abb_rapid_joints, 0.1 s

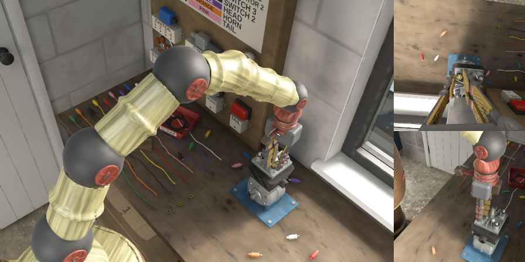R joints 36 28 23 78 1 50 -13, 567 -379 259, 0 1 -100, 39 92 1, 20. Torso joints 334. Base. Camera -320 -410 1306, 65 21 -73, 32 -95 2
MoveAbsJ [35.6,28.2,22.9,78.4,0.8,50.3,-13.4], vmax, fine, tool0;
g_MoveTo 19.8;
Set_torso [334.1];
Set_base [0.0,0.0,0.0];

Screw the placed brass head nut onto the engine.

MoveAbsJ [35.6,27.8,23.2,78.6,0.8,49.8,-42.4], vmax, fine, tool0;
Set_base [0.1,0.0,0.0];
